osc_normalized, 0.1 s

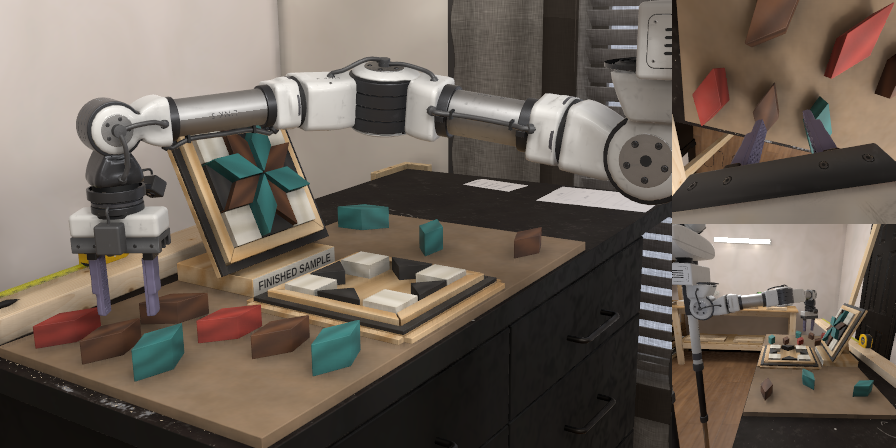R 773 361 81, 0 -1 -100, -87 -49 1, 52. Base. Camera -95 1076 460, 58 -77 -25, -80 -59 -4

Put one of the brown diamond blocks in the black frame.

[0.047, 0.011, 0.000, -0.002, -0.003, -0.054, 0.05, 0.000, 0.000, 0.000]
